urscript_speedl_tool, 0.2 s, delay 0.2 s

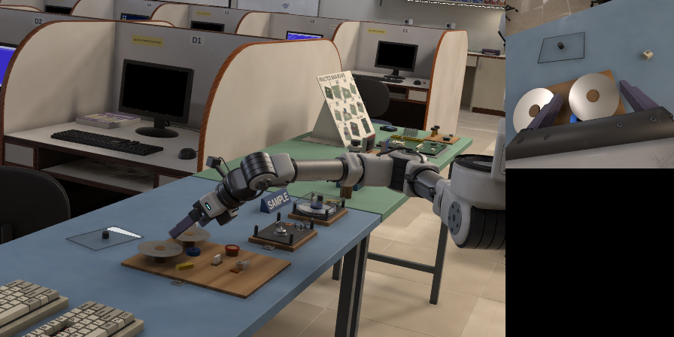R -97 523 1589, -63 70 34, 48 1 88, 106. Camera 578, 2 23 97, 100 -8 0

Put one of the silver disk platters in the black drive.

speedl(in_tool([0.031, 0.000, -0.030, 0.00, 0.00, 0.00]), a=5)
rq_move(10)
